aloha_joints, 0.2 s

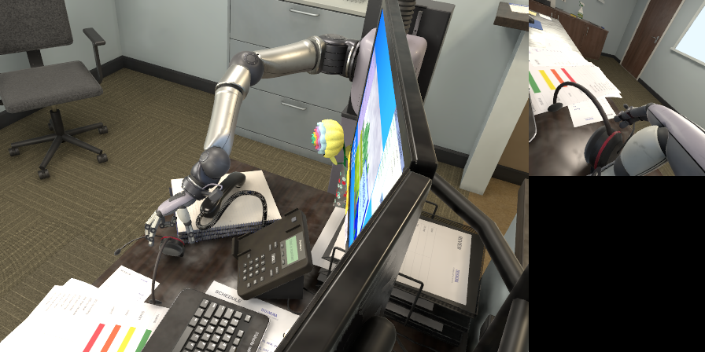R joints 95 37 57 62 58 43 -66, 702 -278 63, 36 20 -91, 58 -82 5, 77, tips 13 -6 104, 20 84 105, 5 84 105, -8 34 56. Torso joints 699. Camera 1256 188 795, -73 -32 -61, -45 89 6
[1.655, 0.644, 0.998, 1.084, 1.018, 0.756, -1.160, 0.95, 0.013, -0.006, 0.104, 0.020, 0.084, 0.105, 0.005, 0.084, 0.105, -0.008, 0.034, 0.056, 0.699]

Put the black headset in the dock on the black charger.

[1.638, 0.754, 1.008, 1.218, 0.744, 0.635, -0.902, 0.96, 0.012, -0.006, 0.105, 0.020, 0.084, 0.105, 0.005, 0.085, 0.105, -0.008, 0.034, 0.055, 0.699]
